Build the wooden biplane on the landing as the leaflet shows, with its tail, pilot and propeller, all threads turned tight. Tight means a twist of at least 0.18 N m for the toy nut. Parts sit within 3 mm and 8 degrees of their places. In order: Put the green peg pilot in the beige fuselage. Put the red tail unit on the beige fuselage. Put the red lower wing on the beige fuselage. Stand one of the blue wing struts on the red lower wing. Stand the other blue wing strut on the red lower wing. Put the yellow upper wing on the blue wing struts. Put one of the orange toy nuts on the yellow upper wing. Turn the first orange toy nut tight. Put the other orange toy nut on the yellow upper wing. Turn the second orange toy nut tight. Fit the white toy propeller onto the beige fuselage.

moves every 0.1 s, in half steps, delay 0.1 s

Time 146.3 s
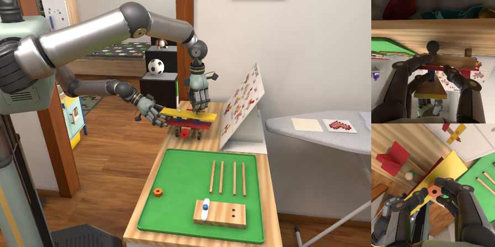C528 R511620524502600498551497414024t500481645i523513646m500523647r477513646e459527470 L477641534582550473531500595048t500529644i523490643m500464648r477490643e354625596

Ri500501500m500492498
Rt500504499r500501500
Rt500503499i500501500m500493498
Ri500501500r500501500 Lm500531492r500501500
R496500496
R497500494t500504499m500492498
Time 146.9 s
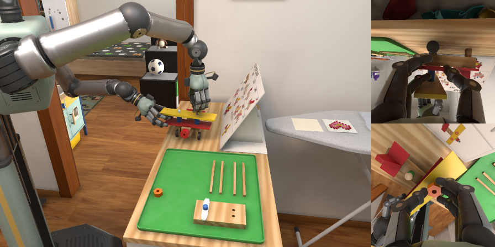C528 R511620523502600498551497414024t500481646i523514646m500522647r477514646e459527470 L477641534582550473531500595048t500529644i523490643m500464648r477490643e354625596

Rt500506498i500499500m500491498r500499500
Rm500491497
Rt500507497m500491497
Rt500506498m500492498
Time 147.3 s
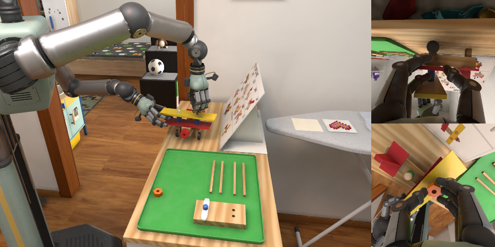C528 R511620523502600498551497414024t500481646i523514646m500522647r477514646e459527470 L477641534582550473531500595048t500529644i523490643m500464648r477490643e354625596

hold
R497500500m500491498
R497502500
R497506497
